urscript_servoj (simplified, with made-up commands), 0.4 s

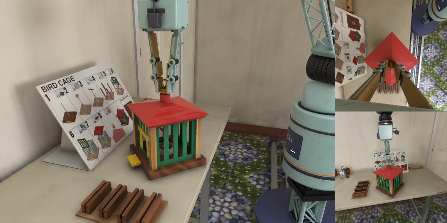R joints -20 26 95 0 59 141, 732 261 259, 0 0 -100, -86 51 0, 25. Torso joints 32. Base. Camera 767 1031 475, -5 -93 -37, -100 6 -1
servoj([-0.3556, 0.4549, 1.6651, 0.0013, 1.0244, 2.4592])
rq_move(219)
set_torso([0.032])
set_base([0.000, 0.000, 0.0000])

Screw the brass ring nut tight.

servoj([-0.3552, 0.4548, 1.6675, 0.0025, 1.0208, 2.9077])
rq_move(255)
